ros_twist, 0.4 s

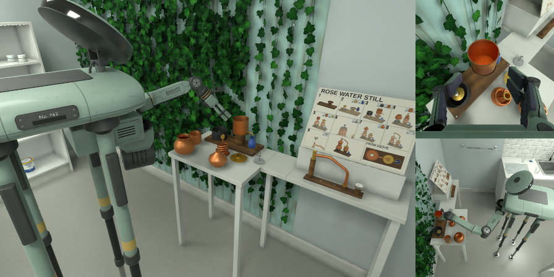R 830 226 213, 59 -34 -73, -50 -86 -1, 90. Base. Camera -50 -824 724, 52 73 -44, 81 -59 -2

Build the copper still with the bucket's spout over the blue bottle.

twist: {linear: {x: -0.131, y: 0.046, z: -0.007}, angular: {x: 0.01, y: -0.03, z: 0.69}}
gripper: {position: 0.084}
cmd_vel: {linear: {x: 0.000, y: 0.000}, angular: {z: 0.000}}
